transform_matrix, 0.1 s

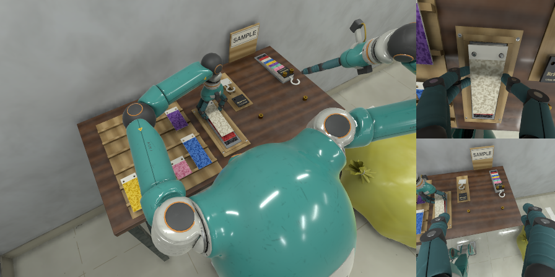R 219 -358 330, 67 -15 -73, -18 -98 4, 126, tips 0 -75 146, 12 74 147, -12 74 147. L 458 -102 45, -1 1 -100, -3 -100 -1, 51, tips 0 36 145, 12 -33 146, -12 -33 146. Base. Camera -96 240 811, 49 -28 -83, -53 -85 -3
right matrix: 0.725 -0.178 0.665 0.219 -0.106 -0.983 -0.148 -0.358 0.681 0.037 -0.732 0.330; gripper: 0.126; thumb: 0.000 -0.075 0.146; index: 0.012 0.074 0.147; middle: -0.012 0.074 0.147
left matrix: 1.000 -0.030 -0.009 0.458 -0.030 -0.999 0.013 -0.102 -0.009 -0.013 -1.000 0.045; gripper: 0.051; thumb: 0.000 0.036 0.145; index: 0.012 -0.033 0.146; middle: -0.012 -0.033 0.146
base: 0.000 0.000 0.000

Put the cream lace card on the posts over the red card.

left matrix: 1.000 -0.030 -0.009 0.458 -0.029 -0.999 0.013 -0.102 -0.009 -0.012 -1.000 0.040; gripper: 0.037; thumb: 0.000 0.029 0.144; index: 0.012 -0.028 0.146; middle: -0.012 -0.028 0.146
